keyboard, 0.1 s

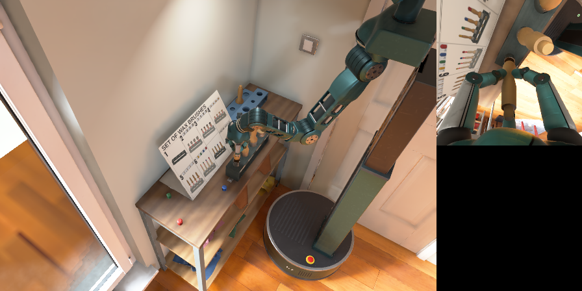R 89 1060 858, 0 100 0, 83 0 -56, 12, tips 0 -14 151, 12 7 152, -12 7 152. Base. Camera 1233, 1 77 64, 100 -1 0

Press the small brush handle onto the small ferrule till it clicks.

> d1 f6 z22
